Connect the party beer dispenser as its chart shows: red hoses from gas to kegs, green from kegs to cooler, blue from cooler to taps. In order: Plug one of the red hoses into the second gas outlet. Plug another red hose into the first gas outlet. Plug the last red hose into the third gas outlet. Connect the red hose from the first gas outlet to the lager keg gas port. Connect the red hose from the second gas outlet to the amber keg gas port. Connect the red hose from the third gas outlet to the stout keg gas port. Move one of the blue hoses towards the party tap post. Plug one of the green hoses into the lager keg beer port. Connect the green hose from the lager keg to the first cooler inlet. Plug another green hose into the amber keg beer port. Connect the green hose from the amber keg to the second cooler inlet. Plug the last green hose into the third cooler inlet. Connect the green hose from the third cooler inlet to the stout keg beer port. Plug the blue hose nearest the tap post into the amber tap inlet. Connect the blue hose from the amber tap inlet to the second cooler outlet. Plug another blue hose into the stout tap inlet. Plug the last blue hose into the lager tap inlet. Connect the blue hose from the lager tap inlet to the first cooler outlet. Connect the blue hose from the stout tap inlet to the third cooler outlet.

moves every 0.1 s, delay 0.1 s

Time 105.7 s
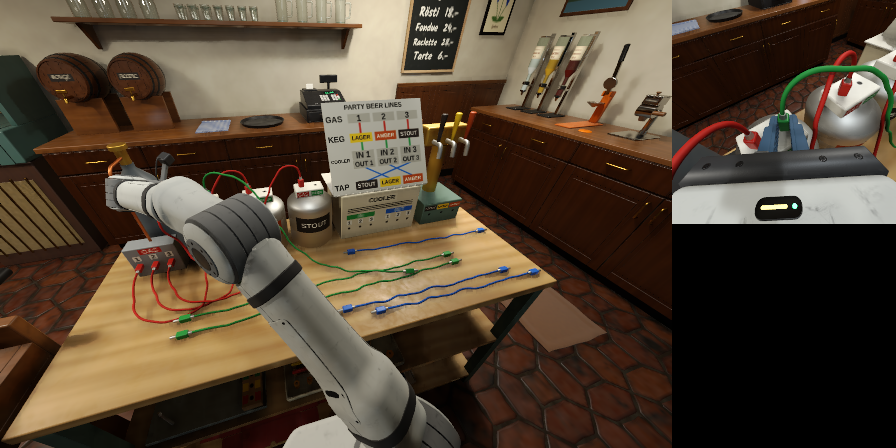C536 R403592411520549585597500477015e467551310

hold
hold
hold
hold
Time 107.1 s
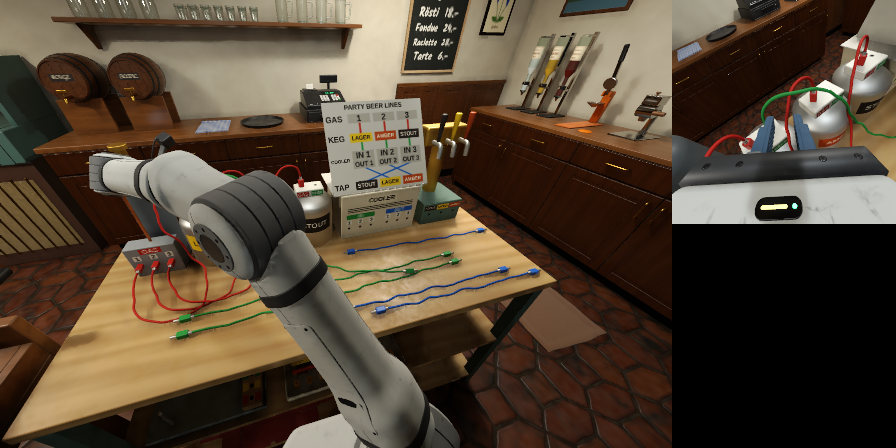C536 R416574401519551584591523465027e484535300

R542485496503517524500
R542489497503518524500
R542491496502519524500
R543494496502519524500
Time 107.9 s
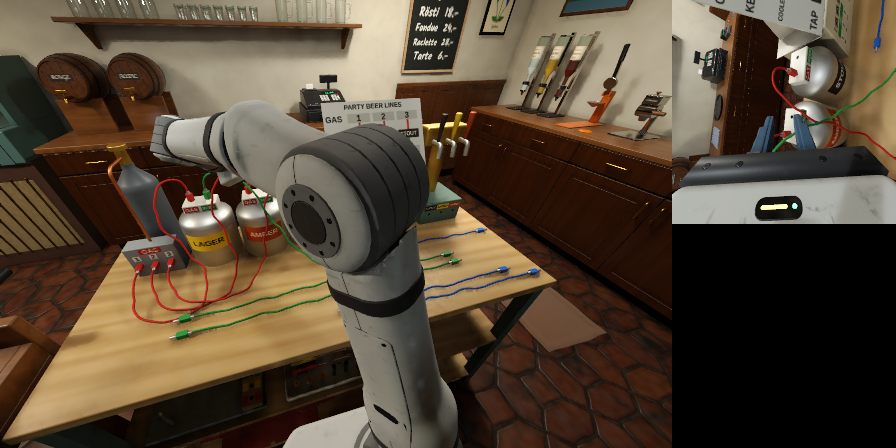C536 R452566398524558578526573437027e508523289

R542502495504521522500
R541503496504521521500
R542505496504522521500
R541507496504522521500
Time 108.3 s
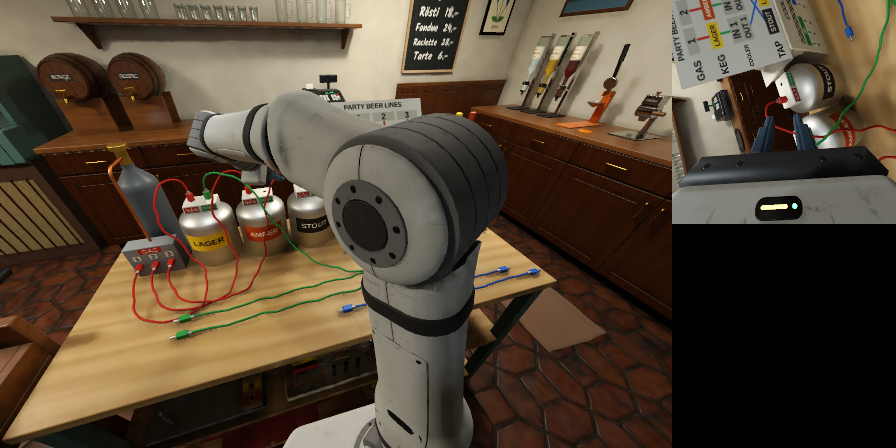C536 R470567396528561574481579441027e517521284

R541509496505523520500
R540511495505523519500
R539513495505523518500
R539515495504524518500
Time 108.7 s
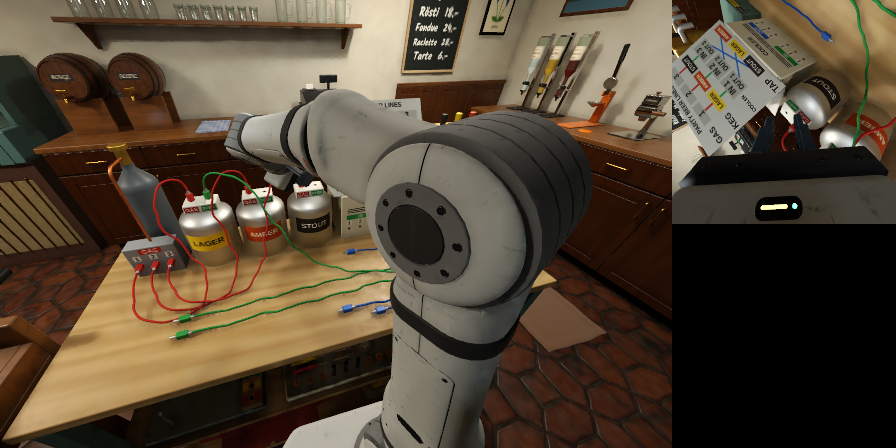C536 R488572394533565568442571460027e523520279

R538518496504525517500
R537520496505525516500
R535522496505525516500
R534523495505526516500
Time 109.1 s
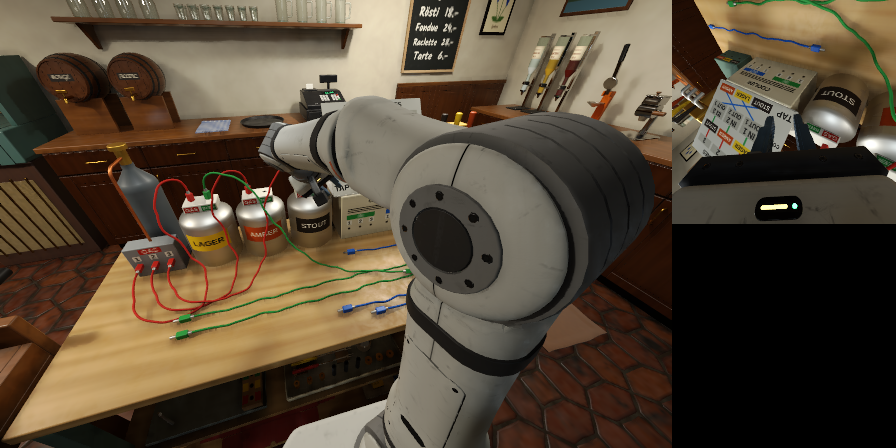C536 R504580392540570560417555491027e525519278

R534525495505526515500
R533526495505527514500
R532527495505527513500
R531527496505527513500
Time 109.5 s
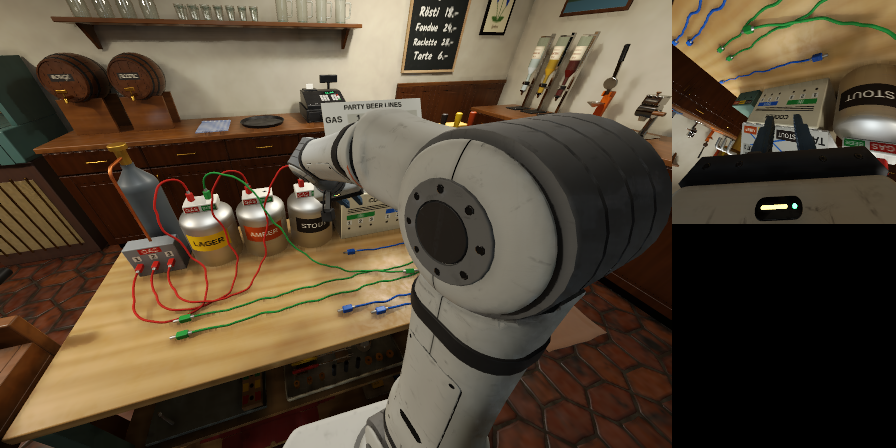C536 R518590390545575549411534530027e525519280

R531526496506527512500
R531526495506528511500
R531526495506528510500
R531525496506528510500
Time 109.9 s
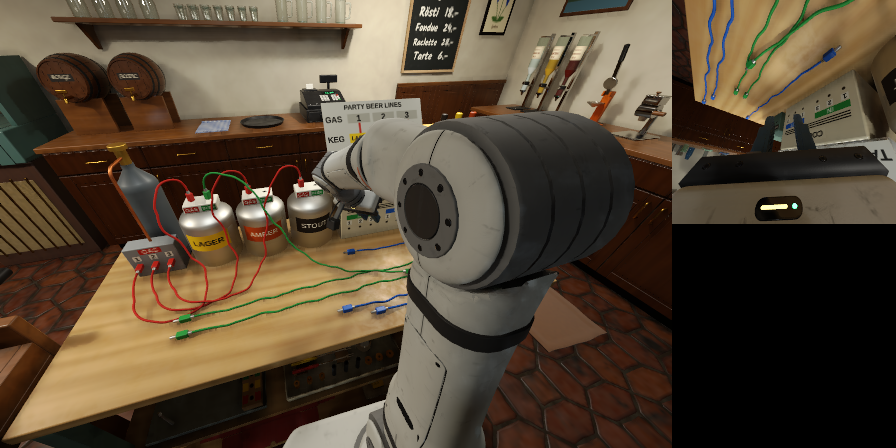C536 R531602388549579536426515566027e526520285

R530525495507528509500
R529525495507528508500
R531526495506529508500
R534528495505529507500
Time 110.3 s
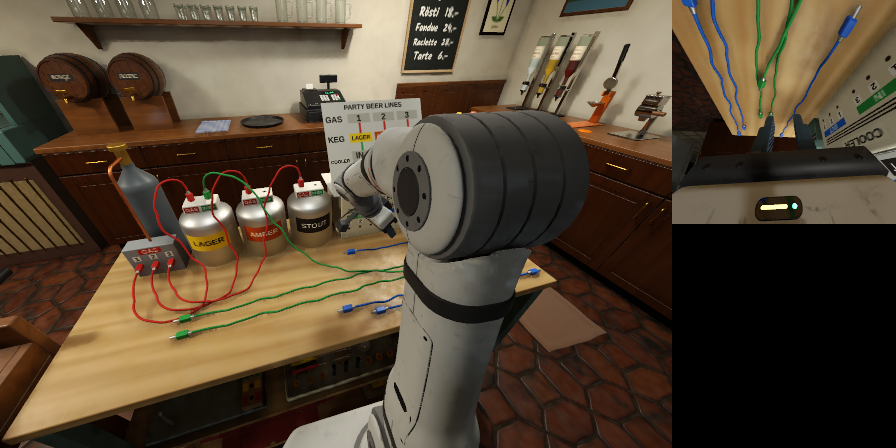C536 R544613386551583524459500591027e526521292

R538533494503528505500
R539536494501525503500
R530534495498517502500
R517529496496508501500
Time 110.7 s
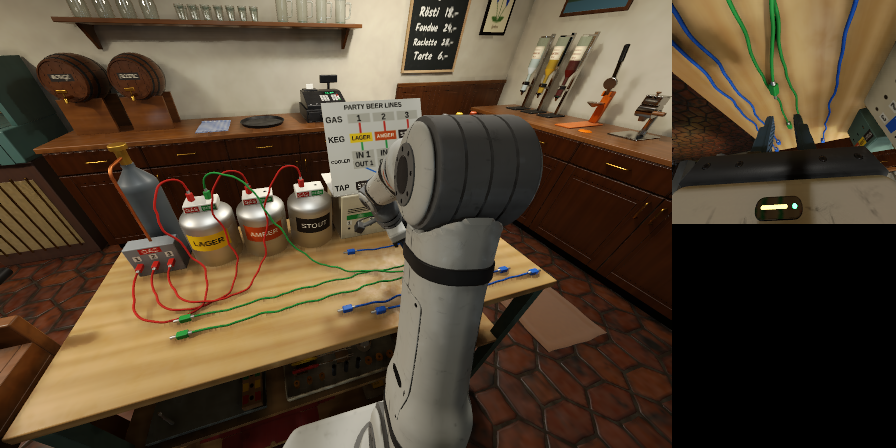C536 R560627383551586506497495600027e530525304

R506519498496503500500
R502511499
R500505499499500500500
hold
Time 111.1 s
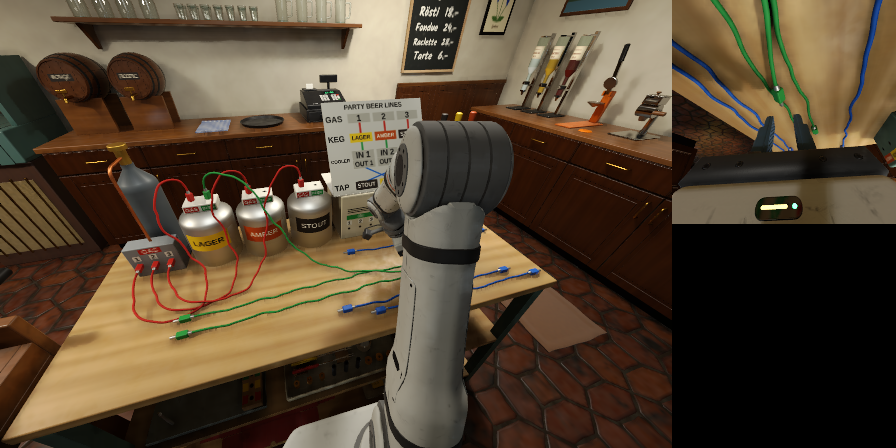C536 R563635383550586500502499600027e530527309

hold
hold
R500504499500498500494
R500510498500495500500
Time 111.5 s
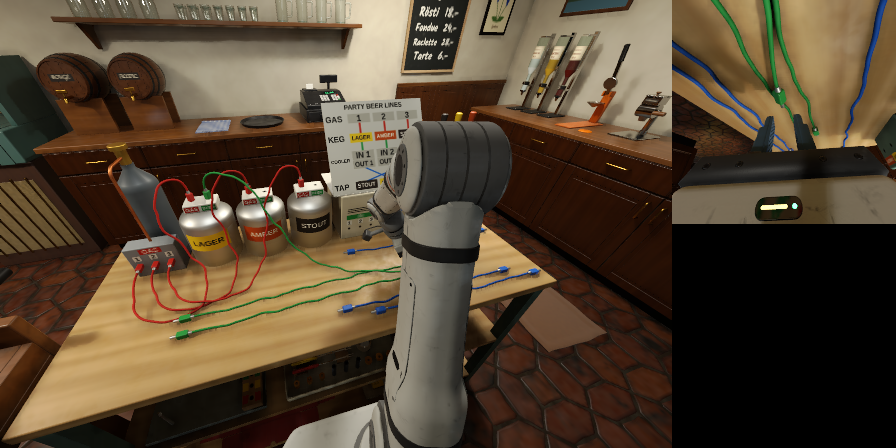C536 R563635383550586500500499600027e530527310

R499518497499493500500
R499522498499492500500
R499520500500494500500
R500515501500497500500
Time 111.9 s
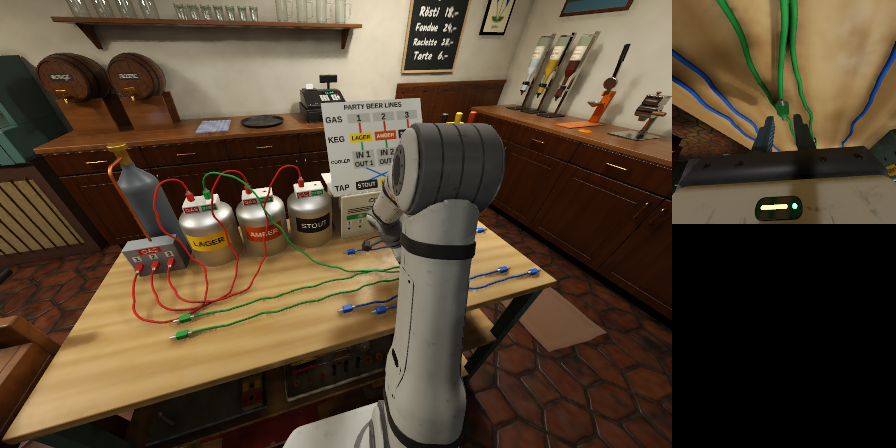C536 R563643382550586504491500600027e530528311

R500511504
R499509506
R499506505
R500504503
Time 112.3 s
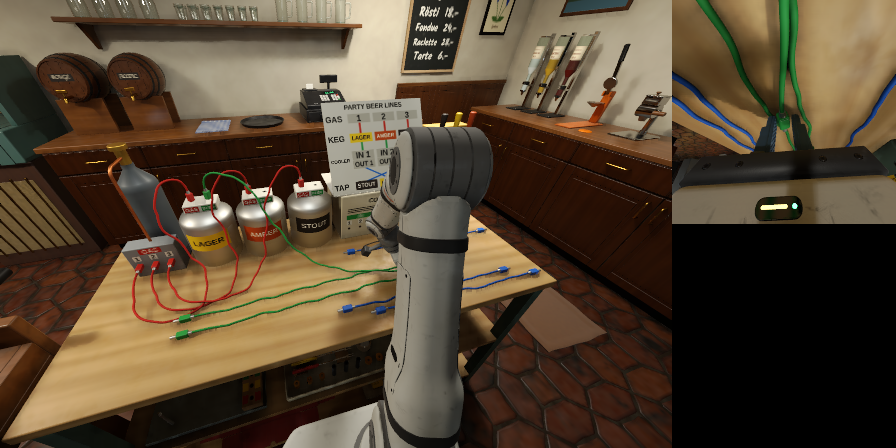C536 R562647384550586505490501599021e530530316

R500505502501499501479
hold
hold
hold
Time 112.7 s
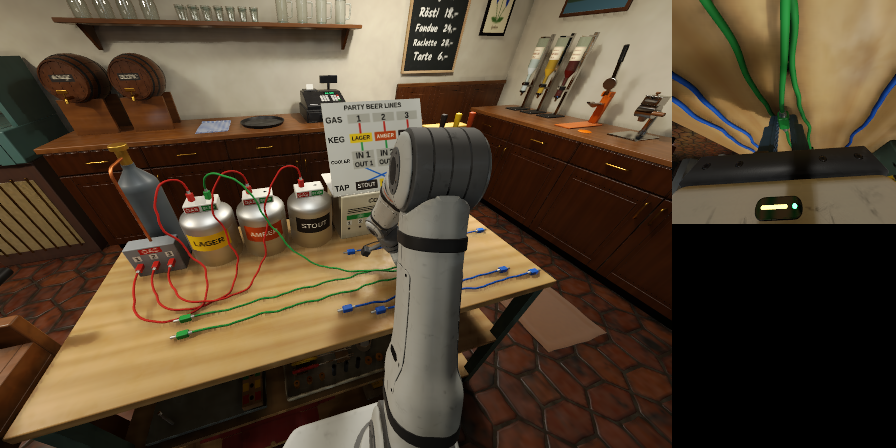C536 R562647384550586505489501599015e531530316

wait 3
R500501502
R500496502
R500484502
R499469501500498500500
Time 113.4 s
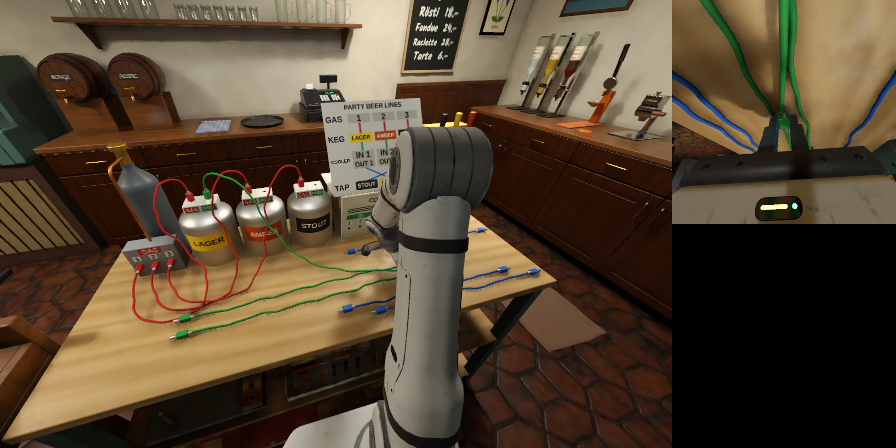C536 R562646384550587505489500599015e531529313

R496459503500488500500
R492456507500477500500
R488459509499471500500
R484466511499470500500
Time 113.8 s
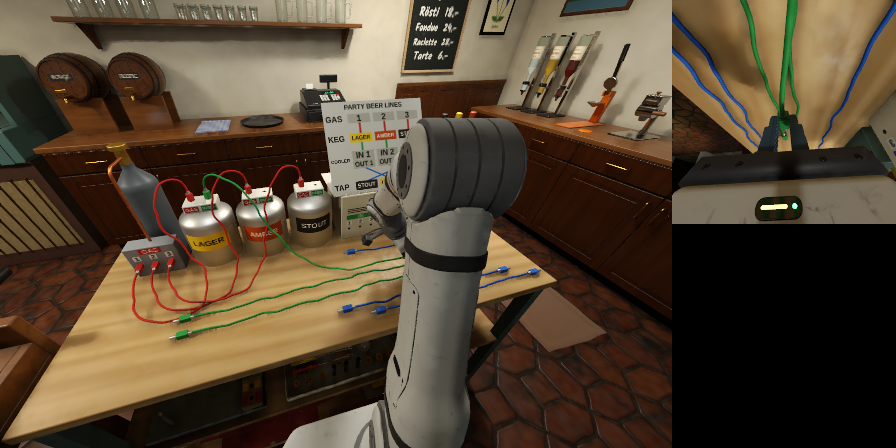C536 R560629386547587517467500594015e530523299

R479474514500469500500
R473480516500469500500
R469490518500469500500
R467499520500470500500
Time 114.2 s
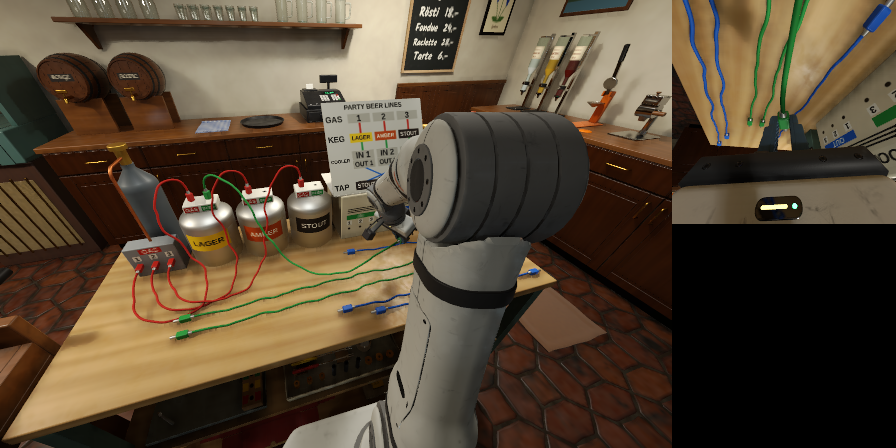C536 R550619392535587535429501570015e529521291

R468508519500470501500
R468514517499469501500
R469518516499469500500
R470520515500470500500
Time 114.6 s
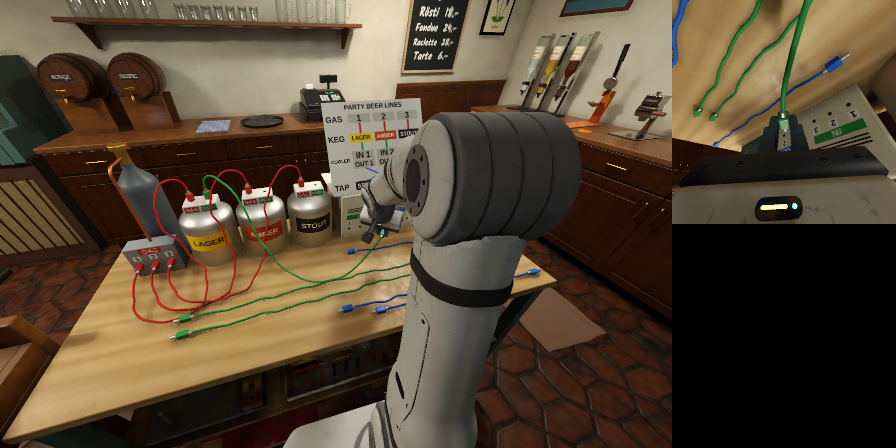C536 R536622400516587546405501532015e528522295

R473520513500472501500
R476520512500474501500
R477520514500475500500
R477520516500477500500
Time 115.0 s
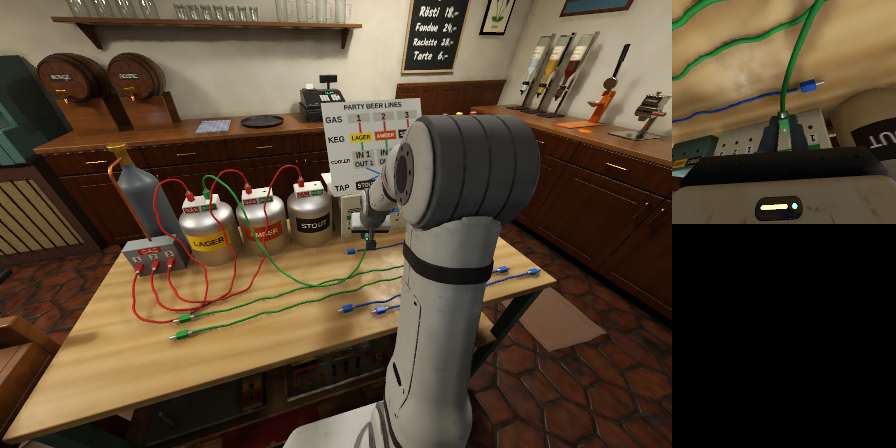C536 R525631406497587548400500492015e528525304

R481515519500484500500
R487509520500491500500
R493503515
R497501508
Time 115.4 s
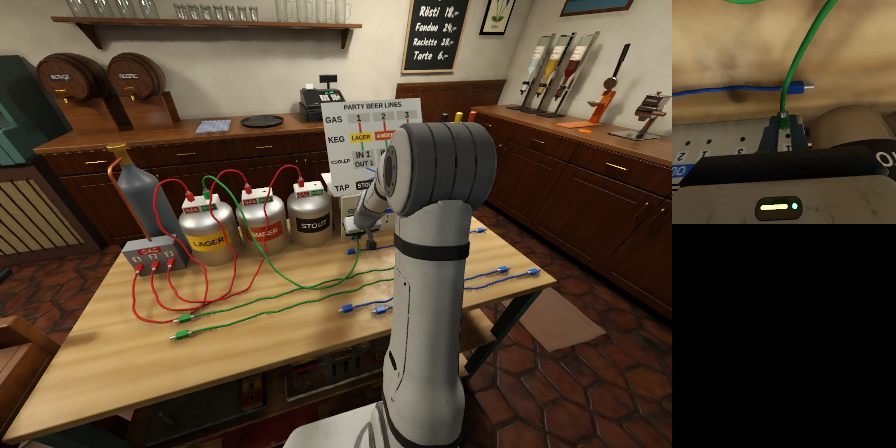C536 R518637414487588546404501472015e528529313

hold
R500500501
hold
hold
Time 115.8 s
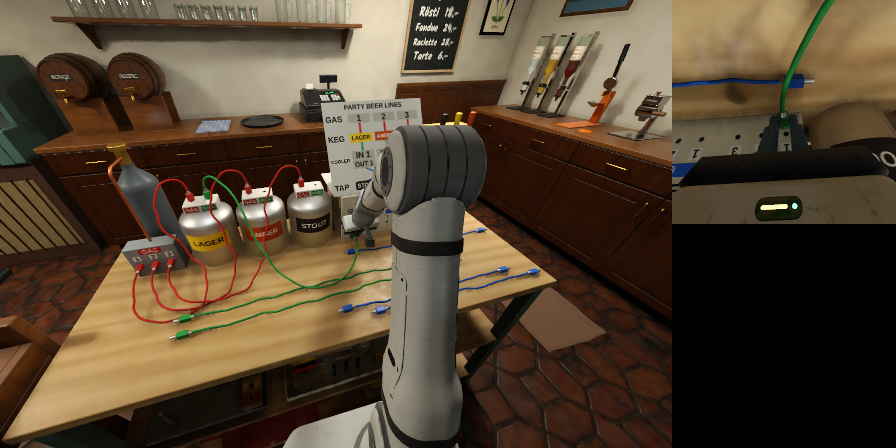C536 R518637415487588547404500472015e528529314

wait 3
R500499501
R499500503499500500500
R498500504
R498500504
R499499504
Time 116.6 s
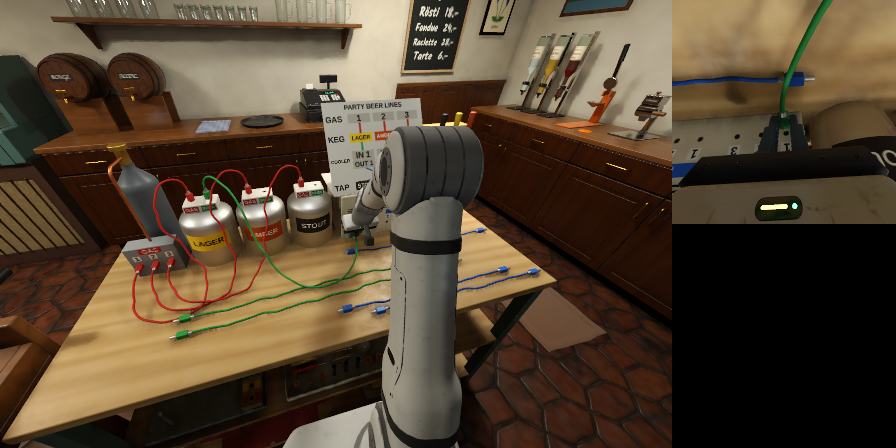C536 R517637416487588546404500472015e527530315

R499499505
R498500505
R498500505
R498500505
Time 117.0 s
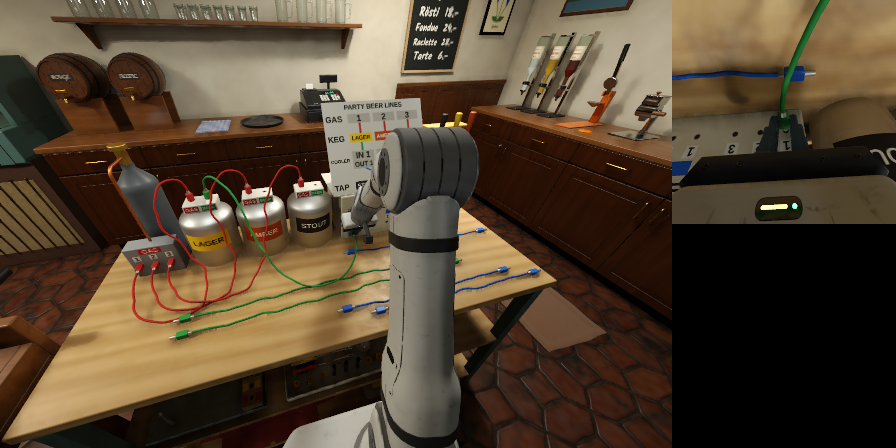C536 R516637418487588546404500472015e527530317

R499500505
R499500505
R498499505
R498499506
